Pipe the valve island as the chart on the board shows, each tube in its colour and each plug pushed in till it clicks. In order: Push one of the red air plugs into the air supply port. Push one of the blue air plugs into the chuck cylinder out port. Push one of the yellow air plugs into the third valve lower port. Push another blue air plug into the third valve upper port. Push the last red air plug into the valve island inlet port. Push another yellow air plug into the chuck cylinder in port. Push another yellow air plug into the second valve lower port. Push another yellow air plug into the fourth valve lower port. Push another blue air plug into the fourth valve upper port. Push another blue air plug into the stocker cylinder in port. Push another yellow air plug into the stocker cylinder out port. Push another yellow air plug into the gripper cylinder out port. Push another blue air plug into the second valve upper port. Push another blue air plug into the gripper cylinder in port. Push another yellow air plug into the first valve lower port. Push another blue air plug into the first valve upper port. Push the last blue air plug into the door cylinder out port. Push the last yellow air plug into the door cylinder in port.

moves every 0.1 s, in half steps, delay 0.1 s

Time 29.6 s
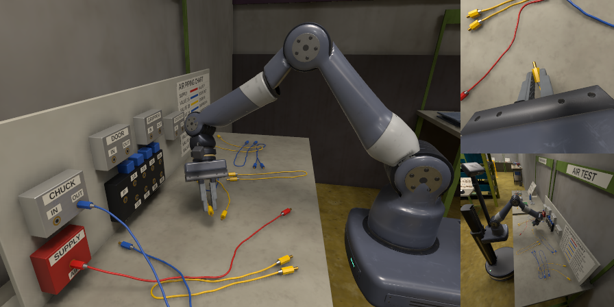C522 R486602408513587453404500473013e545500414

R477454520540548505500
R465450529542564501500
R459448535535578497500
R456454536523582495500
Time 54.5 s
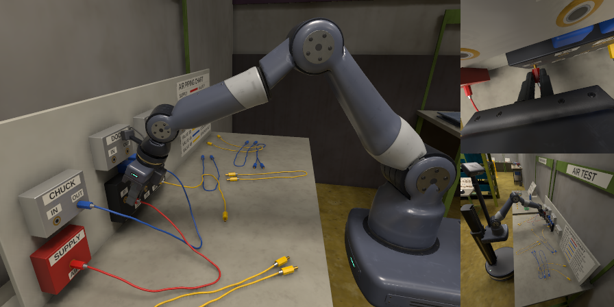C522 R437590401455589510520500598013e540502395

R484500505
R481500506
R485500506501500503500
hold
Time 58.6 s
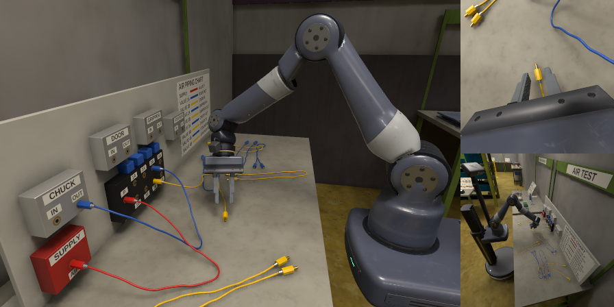C522 R495604418502587450400499494030e550497420

R506536496500504500500
R503534497
R503530499
R502524501
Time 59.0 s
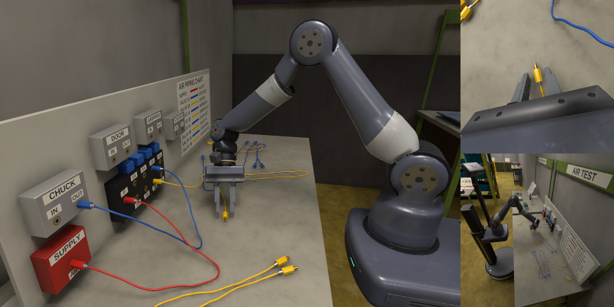C522 R496611417502587450400499496030e547500422

hold
R502502501
hold
R503500499500500500470
hold
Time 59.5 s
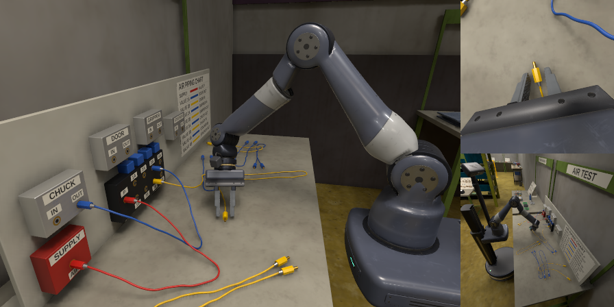C522 R496613417502587450400500496027e547501422

hold
hold
hold
hold
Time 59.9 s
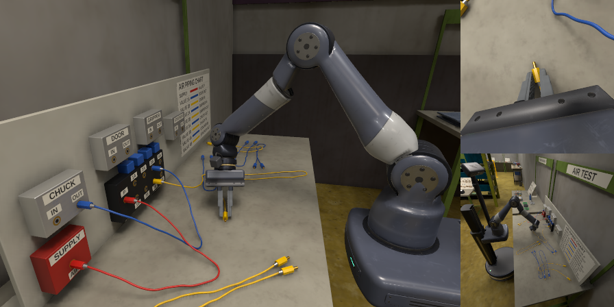C522 R496613417502587450400500496013e547501422

R500486500
R500464500
R502450501
R502446501
R502460501
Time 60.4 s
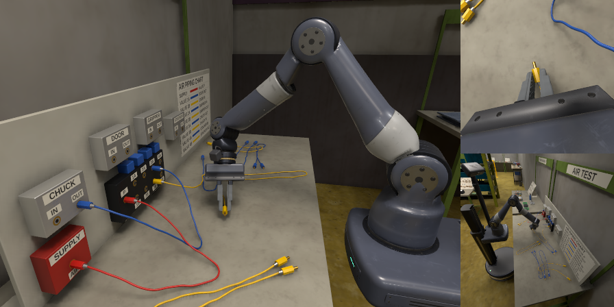C522 R496606417502587450400499496013e551496420

hold
hold
hold
R490482486515510501500
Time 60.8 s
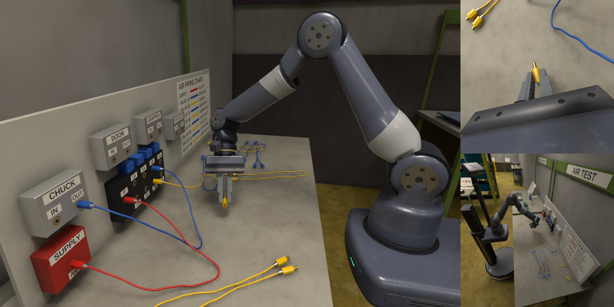C522 R496602417502587450400500496013e552496420

R478462470530522499500
R464446448539534496500
R452440436540546494500
R443438424532554494500
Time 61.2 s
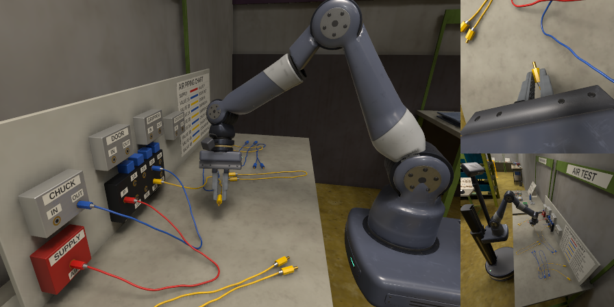C522 R488592408495596474402500520013e558488406

R440440421521558494500
R440446421513560494500
R438450419506562496500
R438454419503562499500
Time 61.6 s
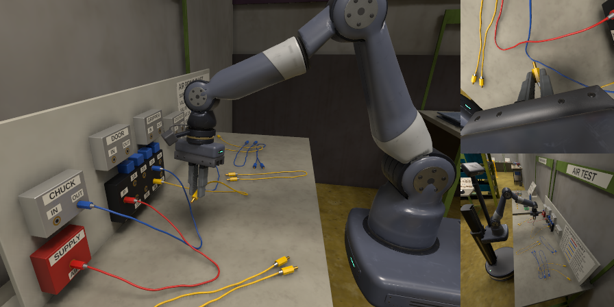C522 R477581392491599488417499556013e557488395

R438452419500562500500
R438454419498562499500
R438456419497560501500
R437458416499562504500
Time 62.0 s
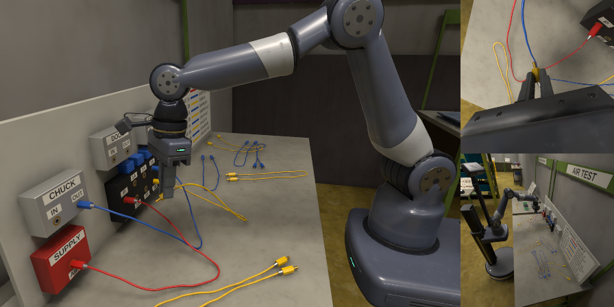C522 R463571374488599493451499587013e550493387

R437462416497564508500
R436472414498564520500
R435488417498562531500
R439514436501550542500
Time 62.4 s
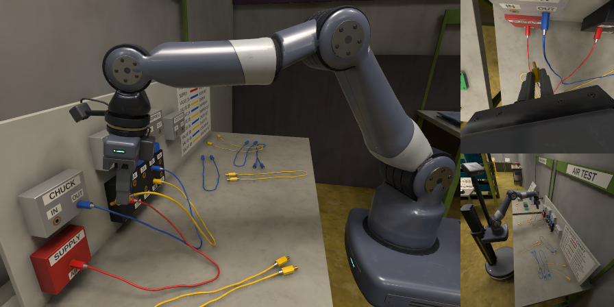C522 R447564353473596502502498600013e543501376

R442538460503536547500
R449538481503520537500
R458530499501508517500
R477516507500502506500
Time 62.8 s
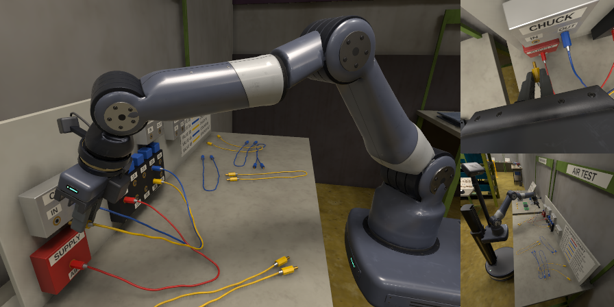C522 R436571347452587510519499598013e541505370

hold
hold
R504498501
hold
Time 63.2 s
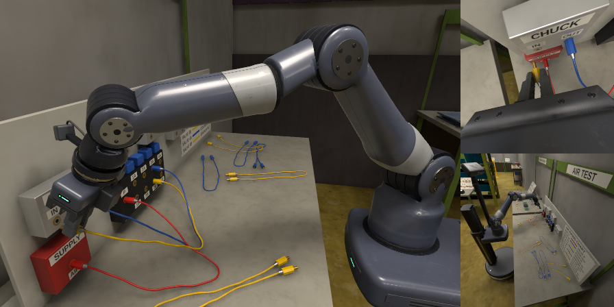C522 R434572348451586510520499598013e541505370

hold
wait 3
R498496512
R492496523
R490496524
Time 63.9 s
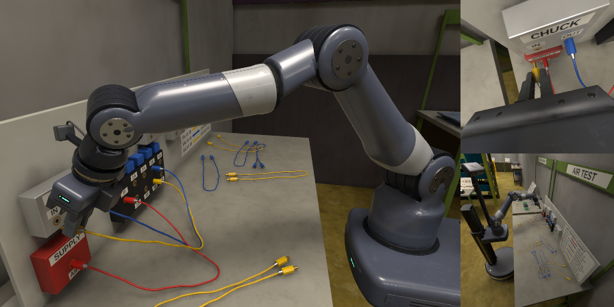C522 R434572349451586510520499598013e540505371

R490496518
R491496510
R489496507
R487498506
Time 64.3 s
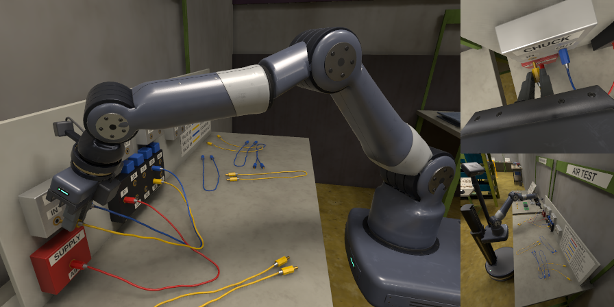C522 R431572352451586510520499598013e538507372

R488498504
R492498504
hold
hold
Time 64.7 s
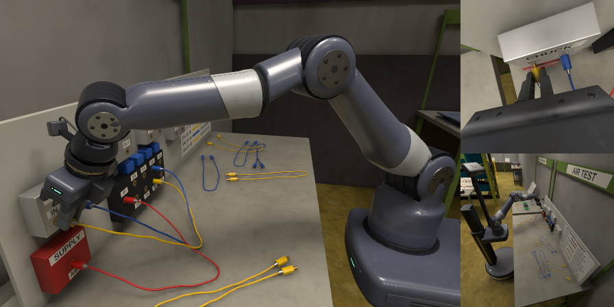C522 R429572352451587510520499598013e537509372

R494498504
R487498506
R483498507
R483498507
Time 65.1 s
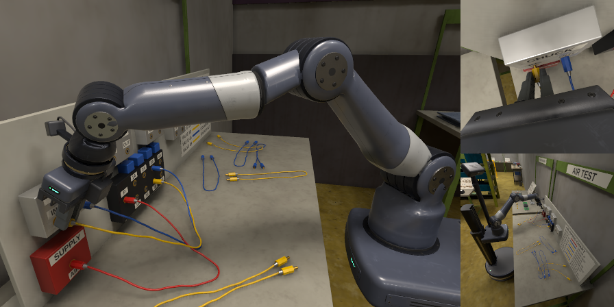C522 R428572353452587510520499598013e535511372

R485498508
R492498506
R501498504
R508498503
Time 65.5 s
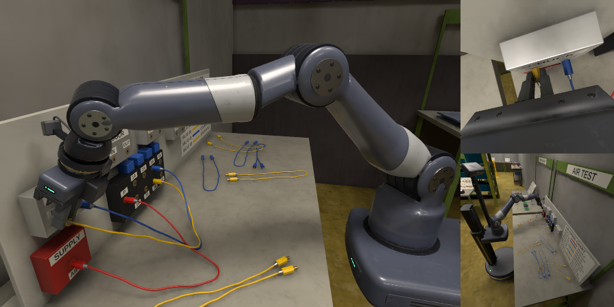C522 R427572353451587510520499598013e535511372

R509498503
hold
hold
R505498504501502498514
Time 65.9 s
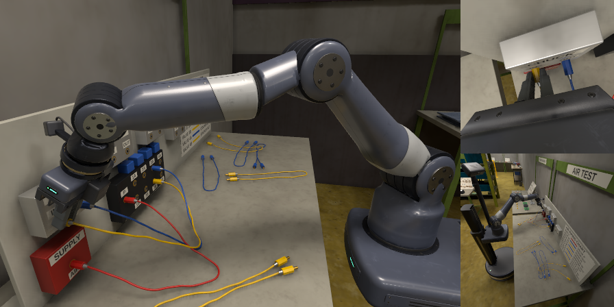C522 R427572353450586510519500598013e536510372

R503498503
hold
R504494501500500500506
R515478501500504500500
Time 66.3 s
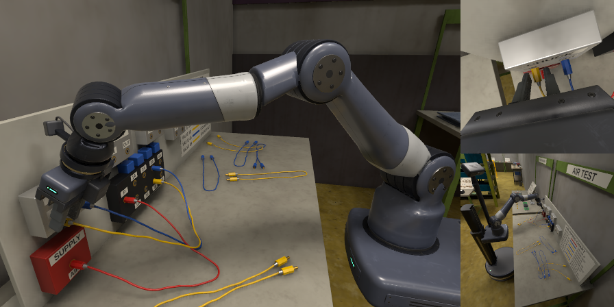C522 R427572353451586511520499598030e536510372

R533464502500512500500
R566476509500532500500
R597500517501554498500
R613520522501568498500
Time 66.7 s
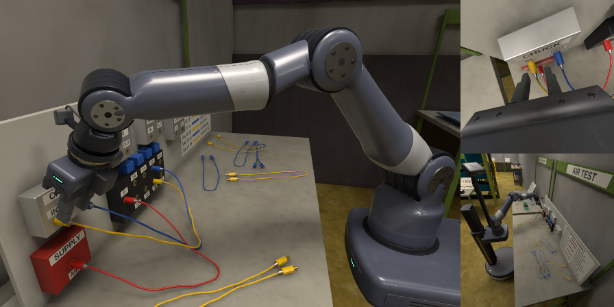C522 R437568354453587518536500593030e544502371

R618530526500574500500
R620536527502576501500
R620536527503576499500
R618536526501576498500
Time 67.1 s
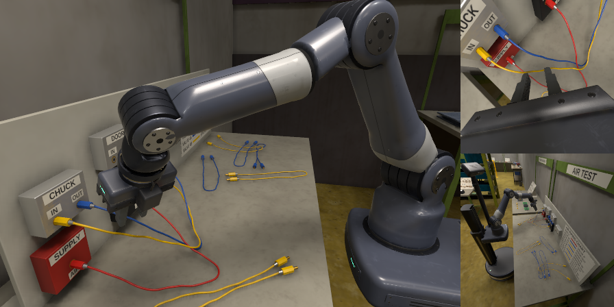C522 R464576360472586542583500556030e552496369

R617534528501576498500
R618536526501576498500
R620536527501578498500
R618536526501576498500
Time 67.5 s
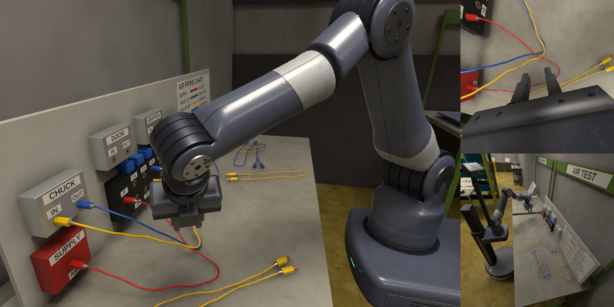C522 R489584365499587550600500503030e556493369

R620536527501576498500
R618536524500576500500
R618536524500576500500
R612538524499574497500
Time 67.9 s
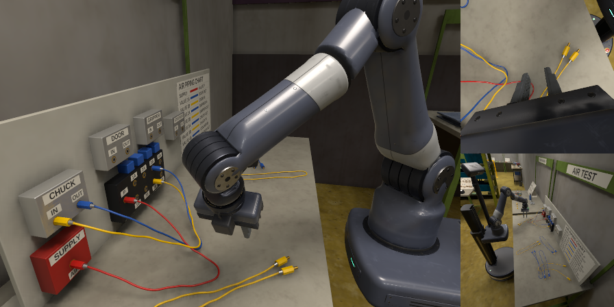C522 R511591370522587545590500456030e559489373

R600542523499566497500
R569544514498546499500
R535540507500524500500
R514524502
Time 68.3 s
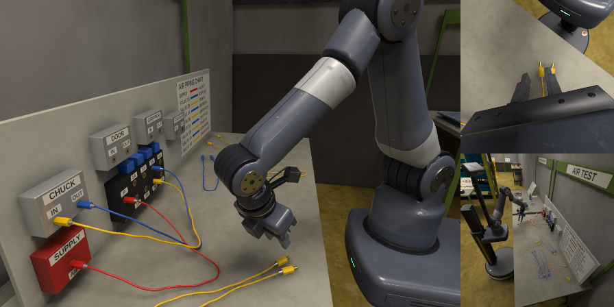C522 R529601374538587532564500423030e559489376

R506508502
hold
hold
hold
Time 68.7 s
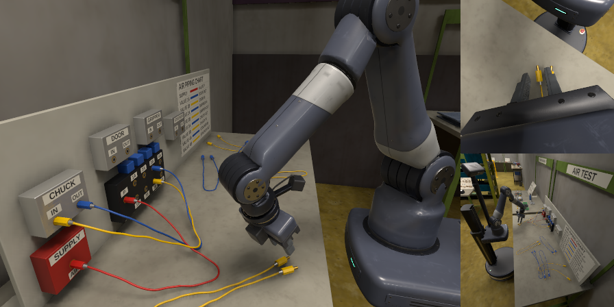C522 R529602374539587532564500423030e559489376

hold
R479498493500498500489
R457500484500494500500
R449500481500492500500
R457504484500492500500
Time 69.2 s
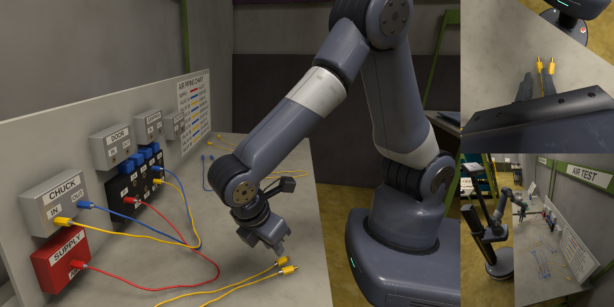C522 R521602370538586533567500426019e555492374

R473524491
R492544497
R501546503
R504538501
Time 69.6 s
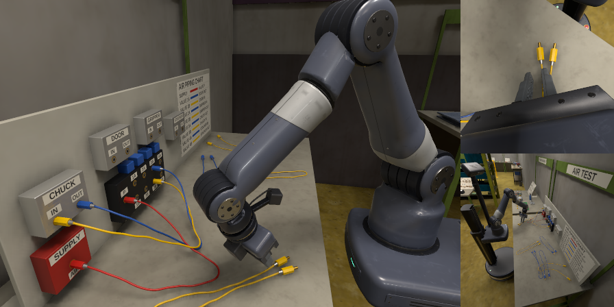C522 R519611369537586534568500426019e549497371

R513522500
R523504501
R525498506
R525498513
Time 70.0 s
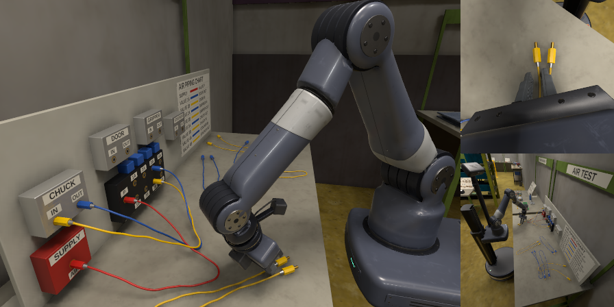C522 R522612370537586534568500427019e549497371

R527498515
R526498517
R524498516
R520498515
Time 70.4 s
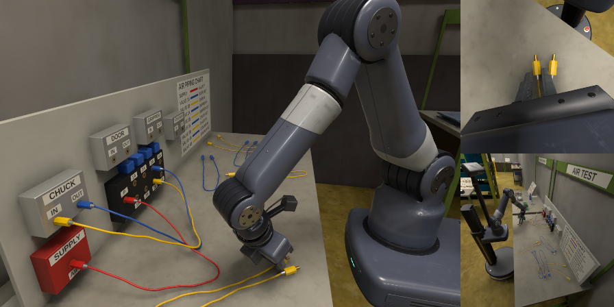C522 R527612373537587534568500426019e552494372

R511498510
hold
R502500501
R502500501
hold
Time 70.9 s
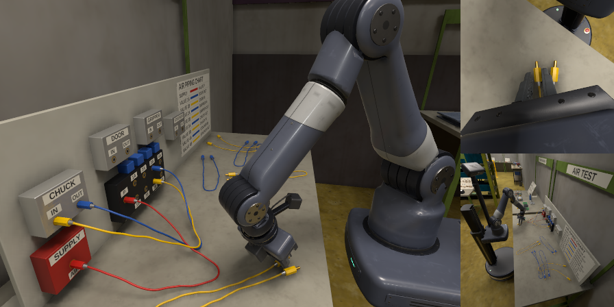C522 R529612374537586534568500426019e553494373

R501500503
R501504503500500500481
hold
hold
hold
